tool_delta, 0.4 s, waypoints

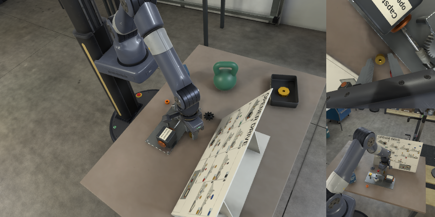R -17 784 490, 0 100 -1, -50 1 87, 35. Base. Camera 1541, -13 77 62, 99 17 0

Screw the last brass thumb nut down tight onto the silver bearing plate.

R500499506 B500500500
